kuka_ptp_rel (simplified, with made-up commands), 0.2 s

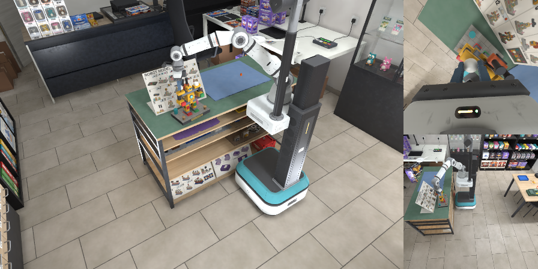R joints -62 42 66 0 73 9, 372 580 247, 0 0 -100, 80 -60 0, 31. Torso joints 500. Base. Camera -994 1189 1120, 66 -36 -65, -51 -86 -4

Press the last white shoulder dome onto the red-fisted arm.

PTP_REL {A1 0.19, A2 0.30, A3 0.46, A4 0.53, A5 -0.73, A6 -0.35}
GRIP(0.3)
